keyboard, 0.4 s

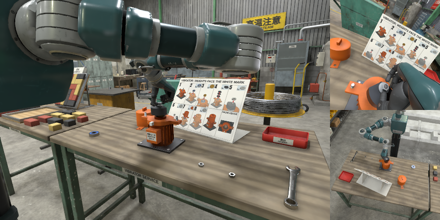R -28 164 774, -15 98 15, 69 0 72, 15, tips 17 26 107, 17 68 108, 7 43 75, -10 40 66, -21 39 59. Base. Camera 1190, -1 23 97, 100 4 0

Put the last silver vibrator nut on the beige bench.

> x7 thumb 1 4 0 index 1 -5 0
